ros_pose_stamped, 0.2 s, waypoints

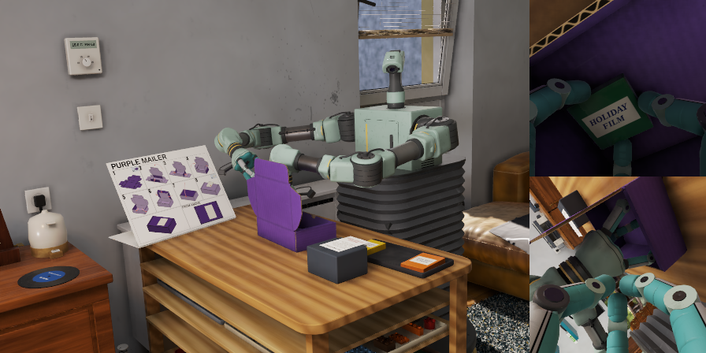R 529 -169 915, 3 87 -50, -87 -22 -44, 6, tips 0 -11 147, 9 5 146, -9 5 146. L 530 -30 765, 0 0 -100, 8 100 0, 53, tips 0 28 144, 35 -15 146, -35 -14 146. Base. Camera 1606 1417 1312, -56 -81 -20, -81 58 -6
right_pose: {position: {x: 0.5294, y: -0.1687, z: 0.9146}, orientation: {x: -0.743, y: 0.443, z: 0.244, w: 0.439}}
right_gripper: {position: 0.0058}
right_thumb: {thumb_x: 0.0000, thumb_y: -0.0111, thumb_z: 0.1468}
right_index: {index_x: 0.0094, index_y: 0.0052, index_z: 0.1463}
right_middle: {middle_x: -0.0094, middle_y: 0.0054, middle_z: 0.1461}
left_pose: {position: {x: 0.5303, y: -0.0299, z: 0.7648}, orientation: {x: -0.038, y: -0.999, z: 0.000, w: 0.000}}
left_gripper: {position: 0.0531}
left_thumb: {thumb_x: 0.0000, thumb_y: 0.0284, thumb_z: 0.1435}
left_index: {index_x: 0.0347, index_y: -0.0146, index_z: 0.1456}
left_middle: {middle_x: -0.0348, middle_y: -0.0142, middle_z: 0.1459}
base: {forward: 0.0000, left: 0.0000, turn_left: 0.000}

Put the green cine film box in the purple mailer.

right_pose: {position: {x: 0.5296, y: -0.1684, z: 0.9149}, orientation: {x: -0.743, y: 0.443, z: 0.245, w: 0.439}}
right_gripper: {position: 0.0059}
right_index: {index_x: 0.0098, index_y: 0.0052, index_z: 0.1465}
right_middle: {middle_x: -0.0093, middle_y: 0.0054, middle_z: 0.1462}
left_pose: {position: {x: 0.5301, y: -0.0297, z: 0.7643}, orientation: {x: -0.038, y: -0.999, z: 0.000, w: 0.001}}
left_gripper: {position: 0.0566}
left_thumb: {thumb_x: 0.0000, thumb_y: 0.0314, thumb_z: 0.1435}
left_index: {index_x: 0.0367, index_y: -0.0156, index_z: 0.1456}
left_middle: {middle_x: -0.0368, middle_y: -0.0152, middle_z: 0.1459}
base: {forward: -0.0002, left: 0.0000, turn_left: 0.000}
